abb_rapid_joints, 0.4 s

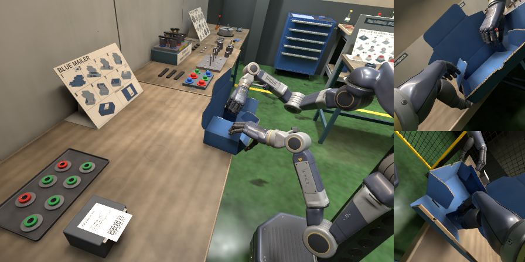R joints 52 59 -47 75 88 -96 -80, 528 -269 898, 25 12 -96, 3 99 13, 0, tips 15 41 124, 20 54 126, 4 52 124, -12 51 121, -28 49 108. L joints 17 27 -55 118 2 -66 18, 488 -32 933, 49 -22 -85, -72 45 -53, 75, tips 14 2 124, 21 -90 125, 4 -86 125, -13 -86 121, -27 -86 109. Torso joints 495. Base. Camera 549 683 1481, 13 -78 -61, -97 -22 8
T_ROB_R: MoveAbsJ [52.5,58.6,-47.5,75.2,87.9,-95.9,-80.2], vmax, fine, tool0;
T_ROB_R: g_MoveTo 0.0;
T_ROB_R: Set_thumb [15.0,41.2,123.7];
T_ROB_R: Set_index [20.2,53.9,125.6];
T_ROB_R: Set_middle [4.1,52.4,124.3];
T_ROB_R: Set_ring [-11.8,50.6,120.9];
T_ROB_R: Set_little [-27.6,48.7,108.4];
T_ROB_L: MoveAbsJ [16.8,26.9,-55.3,118.0,1.8,-65.9,17.9], vmax, fine, tool0;
T_ROB_L: g_MoveTo 75.2;
T_ROB_L: Set_thumb [14.4,2.0,124.1];
T_ROB_L: Set_index [20.8,-90.0,124.7];
T_ROB_L: Set_middle [4.1,-86.4,125.1];
T_ROB_L: Set_ring [-12.7,-85.7,121.3];
T_ROB_L: Set_little [-27.1,-85.9,109.5];
Set_torso [494.6];
Set_base [0.0,0.0,0.0];

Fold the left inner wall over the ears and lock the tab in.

T_ROB_R: MoveAbsJ [52.3,58.5,-47.5,74.8,88.0,-96.0,-80.3], vmax, fine, tool0;
T_ROB_R: g_MoveTo 0.1;
T_ROB_R: Set_thumb [17.0,63.4,113.6];
T_ROB_R: Set_index [19.4,31.1,113.8];
T_ROB_R: Set_middle [4.3,48.5,122.4];
T_ROB_R: Set_ring [-11.7,49.6,120.5];
T_ROB_R: Set_little [-27.1,47.6,107.5];
T_ROB_L: MoveAbsJ [17.0,28.4,-55.3,116.2,4.8,-64.1,15.9], vmax, fine, tool0;
T_ROB_L: g_MoveTo 35.0;
T_ROB_L: Set_thumb [16.6,-32.3,122.6];
T_ROB_L: Set_index [20.6,-74.5,125.0];
T_ROB_L: Set_middle [4.1,-82.2,124.6];
T_ROB_L: Set_ring [-12.7,-85.8,121.3];
T_ROB_L: Set_little [-27.2,-87.9,109.1];
Set_base [0.1,0.2,0.0];
